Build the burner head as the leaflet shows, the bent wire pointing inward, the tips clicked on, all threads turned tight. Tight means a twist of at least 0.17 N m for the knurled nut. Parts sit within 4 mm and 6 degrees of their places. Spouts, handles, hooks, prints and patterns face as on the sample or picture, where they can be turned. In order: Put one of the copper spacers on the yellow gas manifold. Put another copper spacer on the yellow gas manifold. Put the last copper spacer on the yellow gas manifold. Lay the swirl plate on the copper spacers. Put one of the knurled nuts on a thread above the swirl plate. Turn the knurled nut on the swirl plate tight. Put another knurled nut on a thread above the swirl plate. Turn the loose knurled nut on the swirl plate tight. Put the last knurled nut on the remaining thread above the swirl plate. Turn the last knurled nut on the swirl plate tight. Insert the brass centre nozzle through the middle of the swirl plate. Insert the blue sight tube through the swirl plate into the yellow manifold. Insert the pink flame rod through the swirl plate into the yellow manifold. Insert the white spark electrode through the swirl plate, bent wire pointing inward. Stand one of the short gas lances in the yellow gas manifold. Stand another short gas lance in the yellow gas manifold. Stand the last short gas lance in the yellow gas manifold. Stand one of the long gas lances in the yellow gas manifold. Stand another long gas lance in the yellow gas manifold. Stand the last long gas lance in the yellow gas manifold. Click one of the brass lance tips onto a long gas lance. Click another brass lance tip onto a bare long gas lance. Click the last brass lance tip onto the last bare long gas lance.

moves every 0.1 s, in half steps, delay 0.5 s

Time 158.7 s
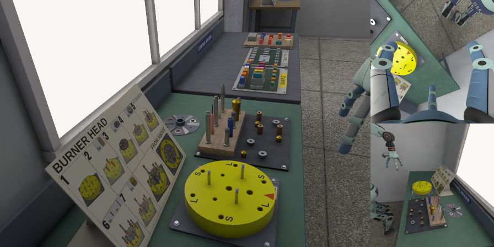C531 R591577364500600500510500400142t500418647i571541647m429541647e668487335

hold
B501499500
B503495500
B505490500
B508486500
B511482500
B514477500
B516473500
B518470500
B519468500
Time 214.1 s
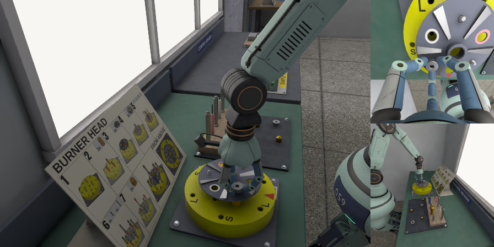C531 R532622377500600500584500554022t500481646i516509647m483510646e593497389

Rt500508496i489496495m509493495
Rt500503499i496499499m503498499
Rt500499500i501501500m499501500
Rt500497500i503502500m497502500
R500502500t500495500i504502500m496502500
hold
R500500500t500498500i504502500m498501500
Ri504503500
R500498500500492500500i505503500
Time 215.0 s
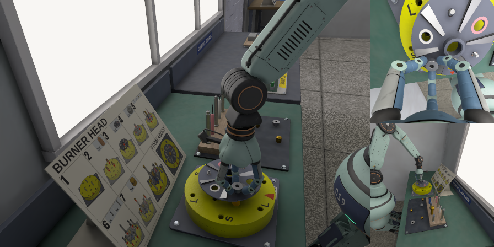C531 R532622377500600500587500550026t500479647i518509647m481510646e593497389

R500488500500450500500
R499478501500406500500i505502501
R500482500500386500500i502501501
R500494500500384500500i499500500
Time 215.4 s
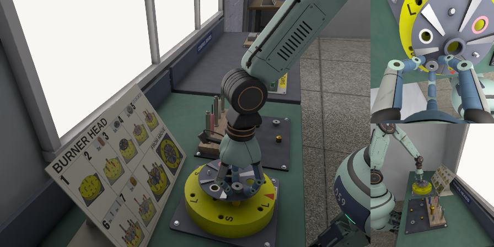C531 R533622376500600500587500550032t500475647i520511646m478512646e593497389

R500500500500382500500i498499500
R500500500501382499500m500501500
R500500500501382499500
R500500500500380500500
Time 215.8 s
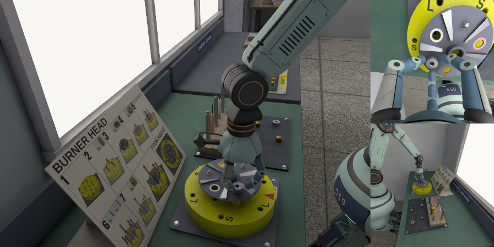C531 R532619377500600500545500589035t500475647i524514647m478512646e595496389

R500500500500382500500
R500500500500384500500
R500500500500382500500
R500500500500382500500
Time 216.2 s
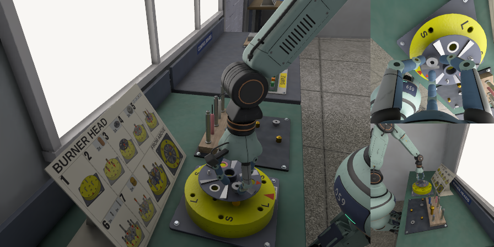C531 R532619376500600500459500591034t500475647i522513647m478512646e595496389

R500500500501380499500
R500500500501380499500
R500502500500382500500
R500500500500382500500
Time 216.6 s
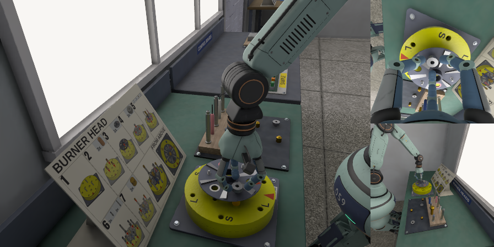C531 R532619376500600500404500527034t500475647i522513647m478513646e595496389

R500500500500382500500
R500500500500382500500
R500500500503382500500
R500500500503384500500
